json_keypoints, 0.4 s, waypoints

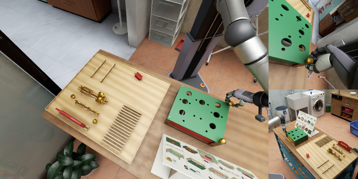R 474 -238 116, 0 0 -100, -94 -33 0, 19, tips 12 22 104, 20 53 105, 5 52 105, -8 35 47. Base. Camera 605 -759 748, -47 11 -88, 27 96 -3
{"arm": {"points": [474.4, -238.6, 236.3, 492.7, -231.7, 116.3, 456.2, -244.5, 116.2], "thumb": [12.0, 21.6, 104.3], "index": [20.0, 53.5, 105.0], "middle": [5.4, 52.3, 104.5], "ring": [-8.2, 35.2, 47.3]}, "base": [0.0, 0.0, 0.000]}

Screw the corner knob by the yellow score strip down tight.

{"arm": {"points": [476.0, -237.5, 237.3, 485.0, -244.6, 117.3, 466.5, -229.1, 117.4], "thumb": [13.5, 32.9, 101.3], "index": [19.2, 48.5, 103.5], "middle": [5.2, 49.0, 102.9], "ring": [-8.2, 34.7, 48.0]}, "base": [0.1, 0.0, 0.000]}
